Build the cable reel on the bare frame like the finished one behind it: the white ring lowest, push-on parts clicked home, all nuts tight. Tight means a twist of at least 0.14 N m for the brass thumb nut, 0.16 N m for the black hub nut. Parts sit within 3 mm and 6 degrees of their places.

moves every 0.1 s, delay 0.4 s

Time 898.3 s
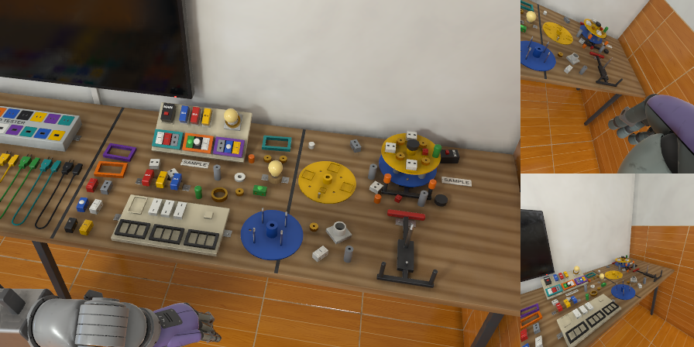C545 R460726376500600500581500559093t515490622i521603619m504605623r487605619l472601598e417685363

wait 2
Re499499499
Re500499500
Re500498501
R499500500e499498500
Re498498500
Re499498500
Re498496500
Re499496501
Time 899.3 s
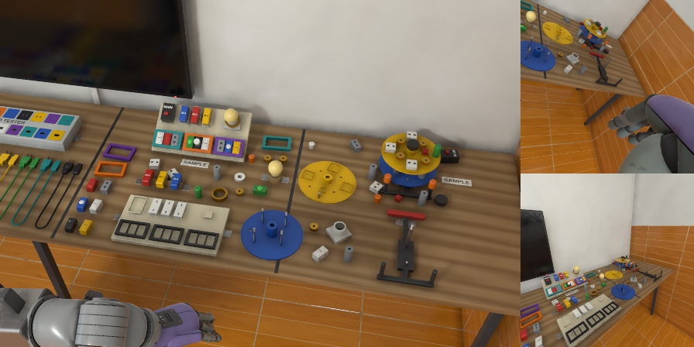C545 R460726376500600500581500559093t515490622i521603619m504605623r487605619l472601598e417684363

Re499496501
Re498496500
Re499497501
Re499498500
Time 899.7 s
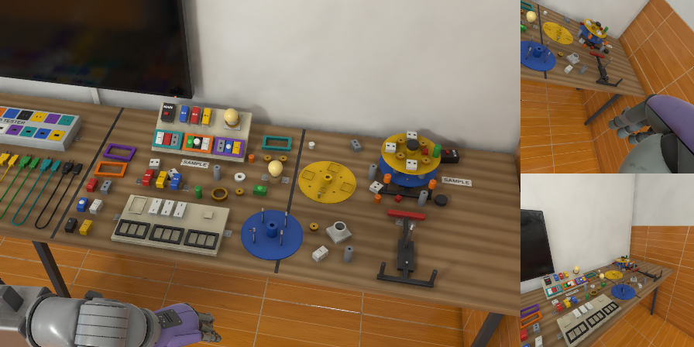C545 R460726376500600500581500559093t515490622i521603619m504605623r487605619l472602598e416683363

R500498500e500497500
hold
hold
hold
